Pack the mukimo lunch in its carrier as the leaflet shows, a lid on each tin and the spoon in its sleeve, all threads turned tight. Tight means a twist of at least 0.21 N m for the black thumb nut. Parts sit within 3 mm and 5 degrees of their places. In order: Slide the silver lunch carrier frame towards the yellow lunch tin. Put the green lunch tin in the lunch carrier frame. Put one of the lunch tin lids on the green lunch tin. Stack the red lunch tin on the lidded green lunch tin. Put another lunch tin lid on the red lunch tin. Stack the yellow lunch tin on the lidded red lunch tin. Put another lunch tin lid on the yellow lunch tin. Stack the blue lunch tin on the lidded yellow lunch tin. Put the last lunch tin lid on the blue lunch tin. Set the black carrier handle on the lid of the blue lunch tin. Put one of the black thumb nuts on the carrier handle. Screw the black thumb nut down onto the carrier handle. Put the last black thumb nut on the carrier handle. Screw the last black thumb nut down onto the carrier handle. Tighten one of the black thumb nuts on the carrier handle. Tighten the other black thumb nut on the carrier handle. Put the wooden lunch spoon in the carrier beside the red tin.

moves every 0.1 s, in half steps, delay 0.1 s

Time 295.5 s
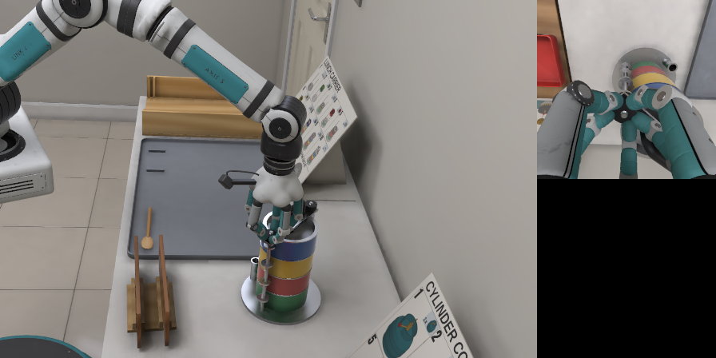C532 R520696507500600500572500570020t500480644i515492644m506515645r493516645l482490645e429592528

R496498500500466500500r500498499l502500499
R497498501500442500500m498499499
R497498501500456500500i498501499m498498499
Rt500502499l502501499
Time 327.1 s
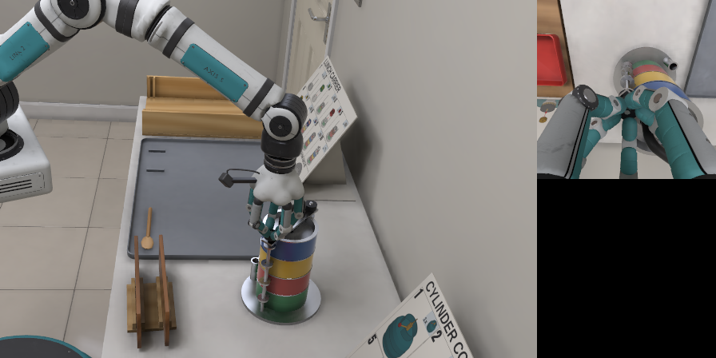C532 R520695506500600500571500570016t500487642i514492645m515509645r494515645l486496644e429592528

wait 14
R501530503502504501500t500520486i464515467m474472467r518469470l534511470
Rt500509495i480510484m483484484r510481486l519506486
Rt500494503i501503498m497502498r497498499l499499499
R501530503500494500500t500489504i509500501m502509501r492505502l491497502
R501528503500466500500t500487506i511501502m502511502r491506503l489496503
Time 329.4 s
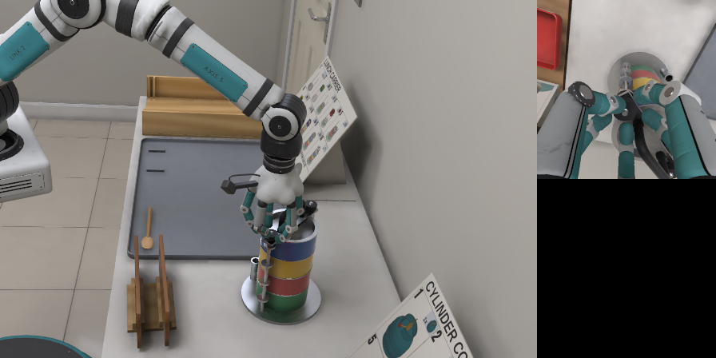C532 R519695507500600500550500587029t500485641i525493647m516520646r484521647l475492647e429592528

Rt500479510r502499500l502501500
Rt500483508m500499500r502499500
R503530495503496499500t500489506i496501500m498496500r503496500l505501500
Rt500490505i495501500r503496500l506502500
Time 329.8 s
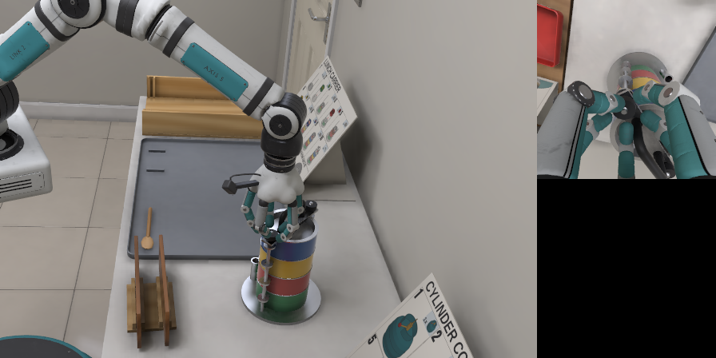C532 R520695507500600499549501587029t500483642i524493647m514520646r485520647l476492647e429592528

R502528497503496499500t500490506i495501500m497496500r503496500l506502500
Rt500488507i495501500m497496500r503495500l501500500
Ri495502500m497496500r501499499l500500499
R505526499502502501500i495502500m500499500
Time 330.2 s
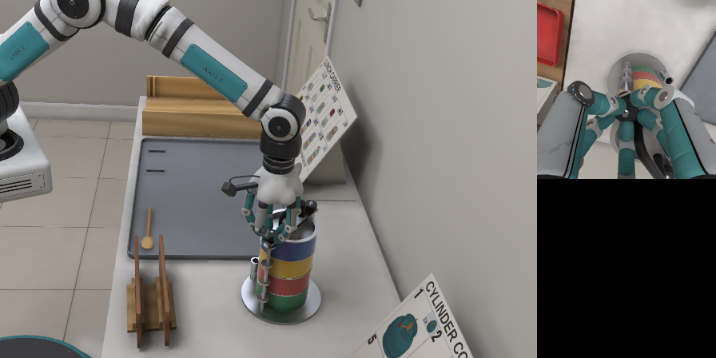C532 R519696507500600499547500588021t500485639i519494647m512516647r488517648l479493648e429592528

R505526499502518501500i499501499m499499499r502498499l503501499
R504526498503534499500t500499502i482506488m488485489r513483489l520507489
R503526499503540499500t500510496i467511474m479472475r521470475l534511476
R503526499503538499500t500518489i458514460m473465461r525463461l541513462
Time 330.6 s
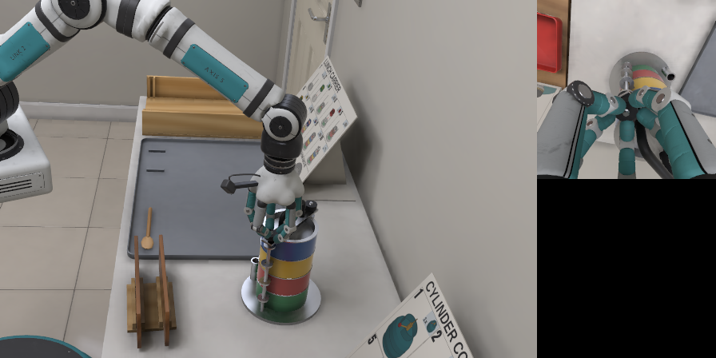C532 R520696507500600499558501582020t500485639i517494647m513515647r490516647l481494646e430593528

R502526501503526499500l540512463
Rl538511465
Rr518464464l536510468
R497528501503500502500
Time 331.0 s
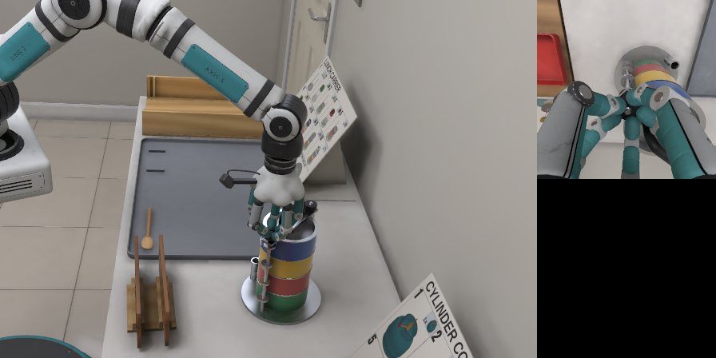C532 R520696506501600499572500569017t500485640i517490647m514512646r498515644l486497643e430592528

hold
hold
hold
hold
Rt500520487m474470467r517466466
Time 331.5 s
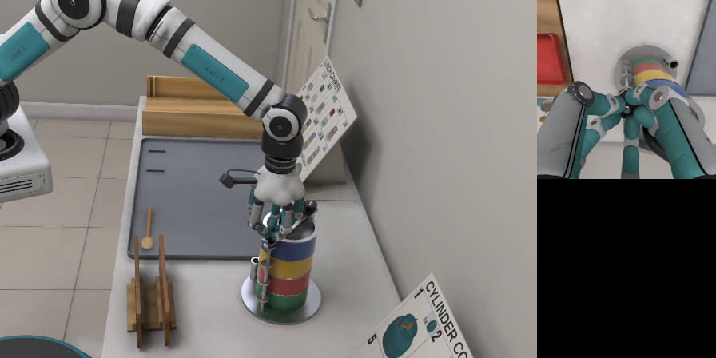C532 R520695507501600500572499569015t500484640i517489647m512510644r498514644l486496644e429592528

hold
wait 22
Rt500517489i461517465m476473471r517470470l533510472
R497530501501502503500t500508497i476512482m485485487r508483486l518506487
Rt500496504i497504496m498502500r496500500l499499500
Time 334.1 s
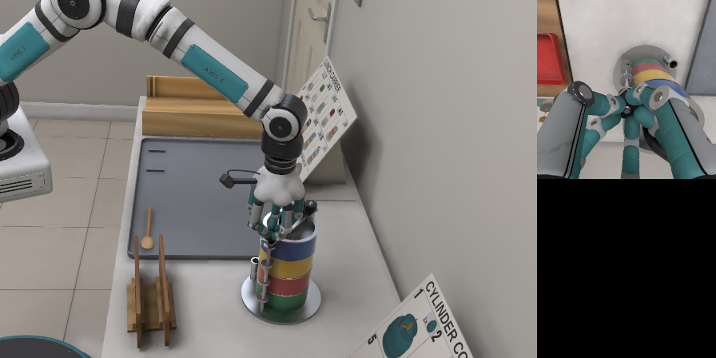C532 R520695507501600500572499569015t500484640i517489647m512510644r498514644l486496644e429592528

R497530501501494503500t500491506i506502499m503509503r490508503l491497503
R497530501501464503500t500489507i506502499m503511503r489508503l489496503
R497530501502440501500t500487508i506503500m503512504r488508504l488495504
R499528502502454501500t500484510i503502501m503508503r492502502l494498502
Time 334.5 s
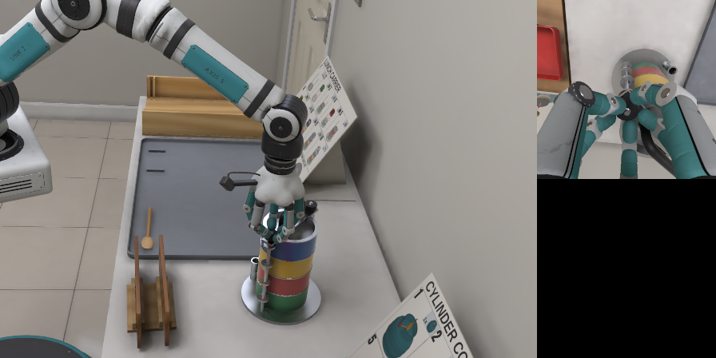C532 R520696506500600500560500580024t500486640i522492646m514518646r489521646l478493646e430593528

Rt500482510i501501500m501501500r497499500l499500500
R504528500t500479511m500498499r500497499l502501500
Rt500477511m499497499
R503530499503498499500t500483509i498500500m499498500r501498500
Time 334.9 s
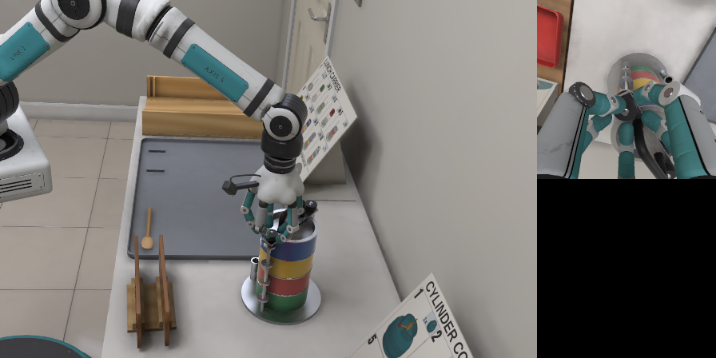C532 R520695507499600500549501587029t500485641i524493646m515521647r485521647l476492647e430593528

Rt500489506i496501500m497496500r503496500l504501500
R504534498503496499500t500490505i496501500m497496500l506502500
Rt500490505i495501500m497495500r503496500
R504530500503496499500i495501500m497495500r503496500l506502499
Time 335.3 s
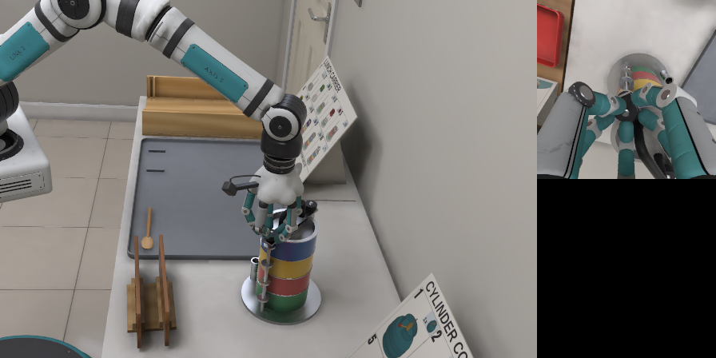C532 R519696507500600499547501588022t500486640i520494646m513517647r487517647l479494647e430593528

R504528500503498499500t500488507m497495500r501500500l501500499
R504528500503502499500i495501500m500500499r500500499
R504528500503518499500t500493505i492503496m494492495r507491495l511504495
R504528500503534499500t500505499i476508483m483478482r517477483l528510482
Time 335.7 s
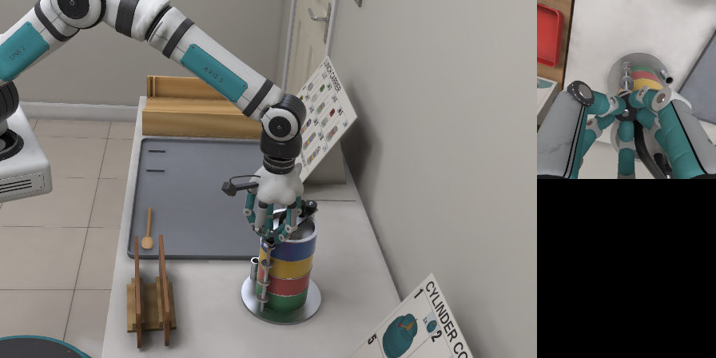C532 R520696507500600499549500587021t500485640i517494647m512516647r487517647l480493647e429592528

R504528500502540501500t500515492i463513467m475467467r524466468l540513467
R502528501503538502500t500518489i459514461m472465460r524464462l542513461
R501528503504526500500l541512462
Rm469467461l540511463
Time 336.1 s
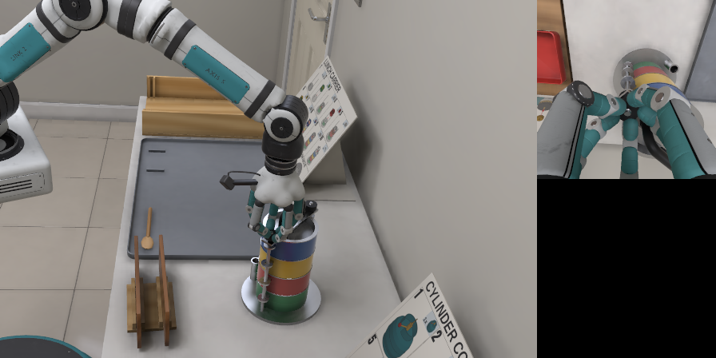C532 R520696506499600500570501571018t500486638i517492647m517511646r495517645l485497645e430593528

Rr519463464
Rm467477467
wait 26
Rt500509496i476510484m482485486r511478485l523506485
R500526504501502498500t500499500i499500500m500499500r500499500l501500500
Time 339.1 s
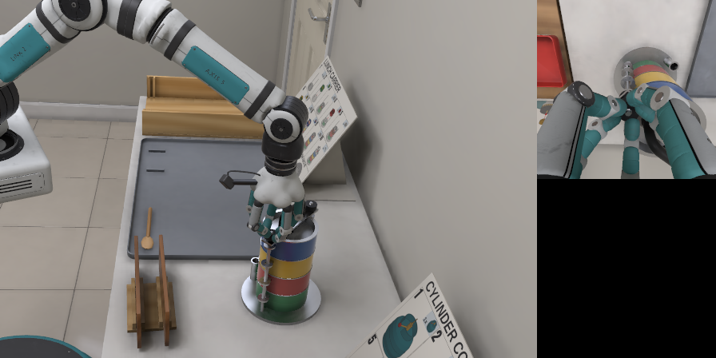C532 R520696506500600500572500569018t500486638i516491647m519502643r496517645l485498645e430593528

Ri499500500m500501500r499500500l499500500
R500526504502492501500i500500499
R500526504502464501500i499501499r500499499
R500524504503440499500m498500500
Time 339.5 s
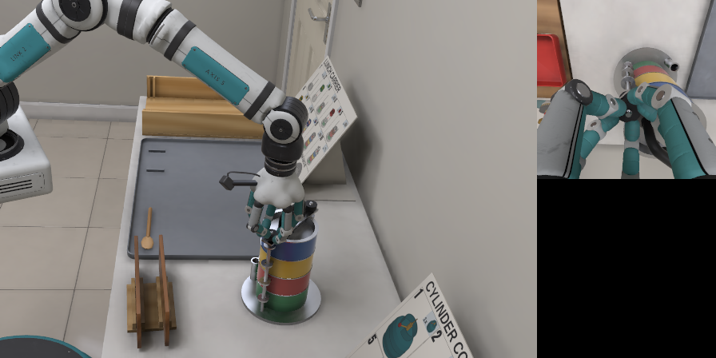C532 R520696506499600500569500572021t500486636i518490647m521503643r495519646l482497646e430593528

R501522505501454498500t500499503r502498499l502500499
Rt500484510i496505498m488508501r498492498l505499498
Rt500488509i490507495m484503498r502487495l511501495
Rt500492507i486508492m483497494r505484492l515503492
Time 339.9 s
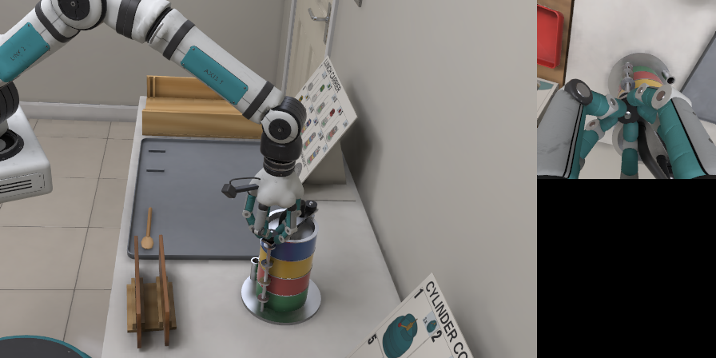C532 R520696506500600499549500587020t500485636i517492647m518508645r492518646l482495646e430593528

Rt500496505i482508489m483491490r509482489l519505489
R502522504503498499500t500505500i471512477m476480478r516472477l531509477
R502522504504496500500t500513494i461515463m470473465r522464463l540512463
R502522504504496500500m470473465l540512463
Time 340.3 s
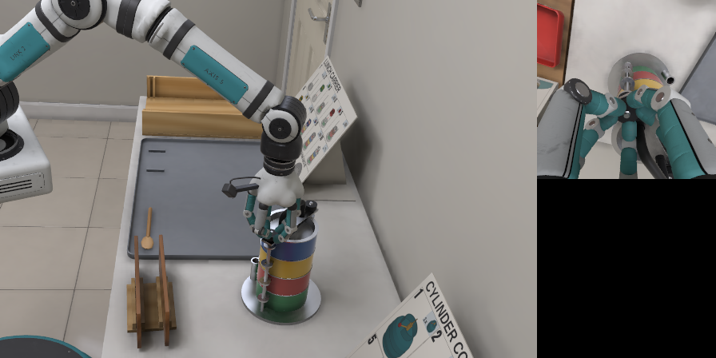C532 R520696506500600499548500588018t500485637i516492646m516508645r492517646l483495646e430593528

hold
hold
R501522505503502499500
R501522505502518501500
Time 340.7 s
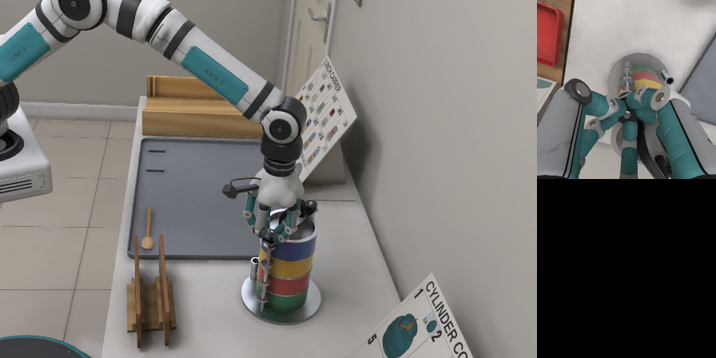C532 R520696506500600500547500588018t500486636i515492646m517507644r493517645l484495645e430593528

R501522505502532501500
R501522505503540499500
R500520507503540499500
R500520507504526500500
